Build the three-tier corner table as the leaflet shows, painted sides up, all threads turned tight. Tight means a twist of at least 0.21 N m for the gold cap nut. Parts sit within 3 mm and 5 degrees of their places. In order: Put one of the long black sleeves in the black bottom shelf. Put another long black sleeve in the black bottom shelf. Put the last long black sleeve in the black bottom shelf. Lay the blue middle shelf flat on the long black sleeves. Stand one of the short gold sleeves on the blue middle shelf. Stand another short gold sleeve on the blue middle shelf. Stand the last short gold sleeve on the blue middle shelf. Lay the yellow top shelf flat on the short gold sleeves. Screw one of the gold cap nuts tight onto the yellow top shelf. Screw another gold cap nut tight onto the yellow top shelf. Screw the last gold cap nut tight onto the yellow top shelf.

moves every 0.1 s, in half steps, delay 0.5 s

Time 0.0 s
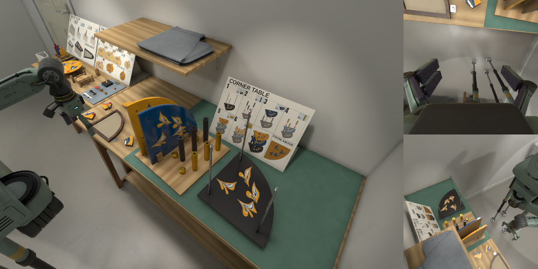C545 R382648405500600500583500444120e306615365

hold
B499498501
B495494503
B491487505
B486480508
B481474510
B477469513
B475465515
B472461516
B470458517
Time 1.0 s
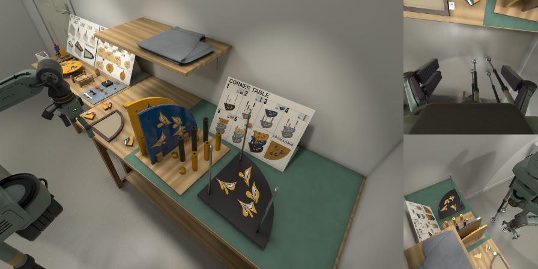C545 R382648401500600500583500445120e307615359

B470457518
B470456518
B469457518
B470458517
B472461516
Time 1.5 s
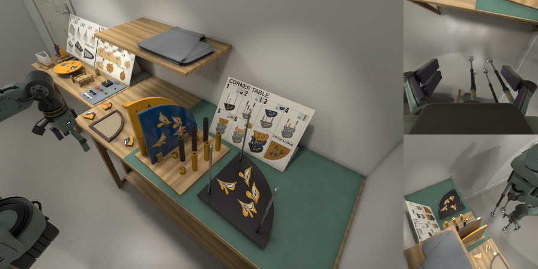C545 R383648381500600500586500449120e311615335

B475465514
B478469513
B482474511
B486480508
B490487505
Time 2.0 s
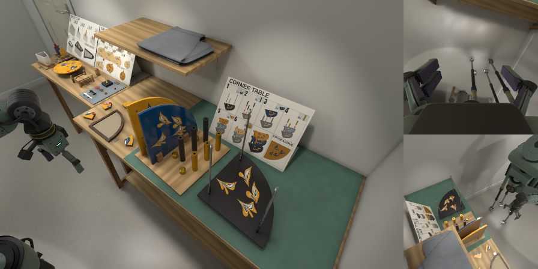C545 R386647358500600500589500455120e317615308

B495494503
hold
hold
hold
hold
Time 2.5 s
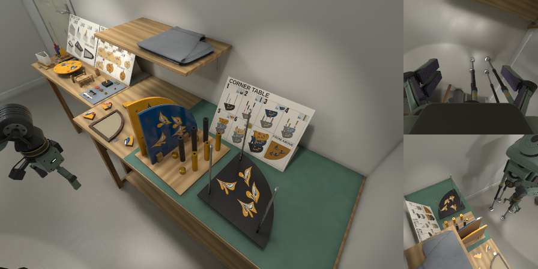C545 R389647345500600500591500458120e321615293

hold
hold
R500498500
R500488500e500488500
R500476500e500476500
R500470500e500468500
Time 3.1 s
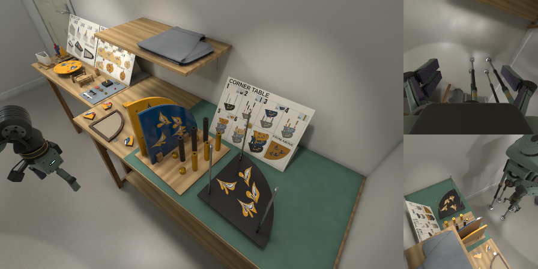C545 R389648345500600500591500458120e321615292

R500478500e500478500
hold
R500500500
hold
hold
R521520510507510485494
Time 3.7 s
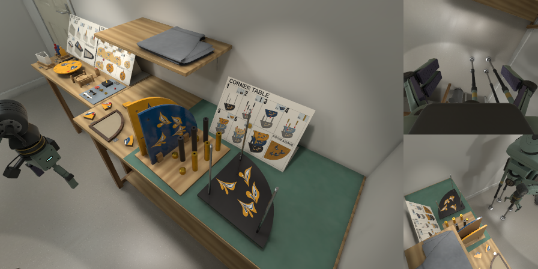C545 R389642345500600500591500458120e321609292

R544542522515520468485
R565566535520530452500
R580576542527536441479e471656515
R594584547533540436500
R599580548538538440484e499684504
R603576546541536446500e520680504
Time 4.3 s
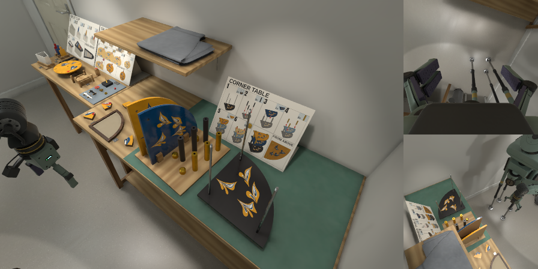C545 R391645346507600503589496454117e319617294

R606568546546532452479e537670503
R613558547552528463500e549646510
R617548550556520474478e554614520
R618532553559508487500e554578533
R621522559558498494478e558558549
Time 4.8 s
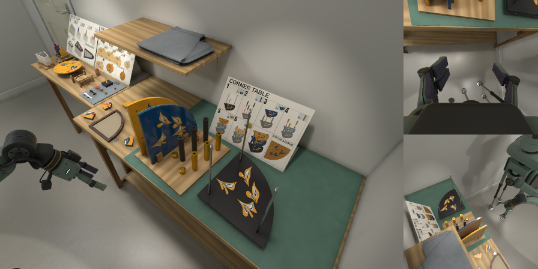C545 R413664357556581516560473425087e316659297

R616504568548486499500
R604492578533472502500
R578478593504458501500
R558470602482450500500
R534472587471454497500
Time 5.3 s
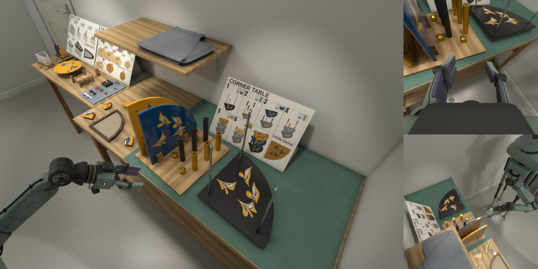C545 R443677370578553534540500408055e330686305

R519478564474464496500
R507486535484480497500
R502494513496492499500
hold
hold
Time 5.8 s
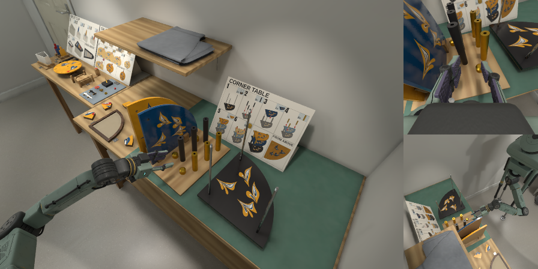C545 R464673392563551559564508424044e353683330

R515514516e508498507
R531528532e519502511
R542540544e534508516
R542542546e538510514
R539540544e536510513
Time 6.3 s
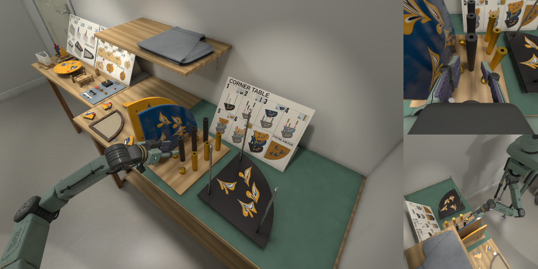C545 R466671398556556561574500432044e357680334

R533532536e529508509
R517518520e516504506
hold
hold
R500498500501500498460
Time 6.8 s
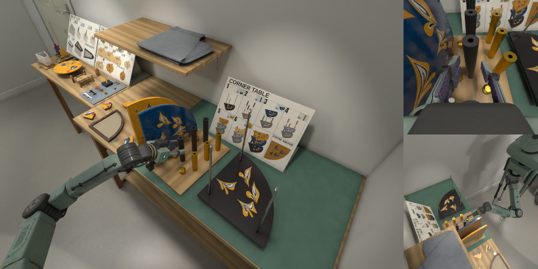C545 R475679407556556561574500432044e365681338

R500500500500500500460
R500500500500500500460
R500500500500500500461
hold
R500500500
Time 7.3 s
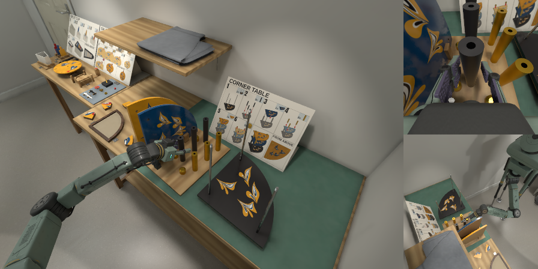C545 R478683410556556561574500432044e367682338

hold
hold
hold
hold
R500474500
